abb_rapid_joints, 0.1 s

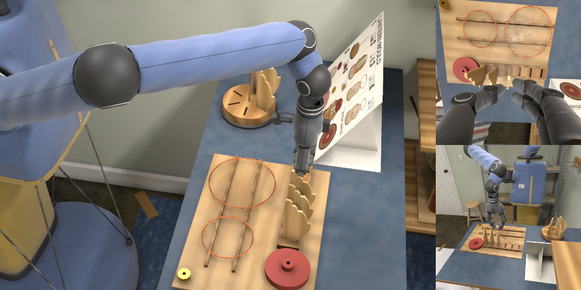R joints 128 16 -125 83 -72 38 58, 862 -93 209, 0 0 -100, -6 100 0, 13, tips 0 -19 177, 15 17 178, -15 17 178. Torso joints 529. Base. Camera 962 -1165 1353, -20 67 -71, 96 27 -1
MoveAbsJ [127.8,16.4,-125.4,83.4,-71.9,38.0,58.3], vmax, fine, tool0;
g_MoveTo 13.2;
Set_thumb [0.0,-18.8,176.7];
Set_index [15.2,16.8,177.8];
Set_middle [-15.2,17.0,178.1];
Set_torso [528.8];
Set_base [0.0,0.0,0.0];

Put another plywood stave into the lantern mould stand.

MoveAbsJ [127.4,16.5,-125.3,83.5,-71.7,37.7,58.5], vmax, fine, tool0;
Set_index [15.2,16.3,177.7];
Set_middle [-15.2,16.2,178.0];
Set_base [0.1,0.0,0.0];
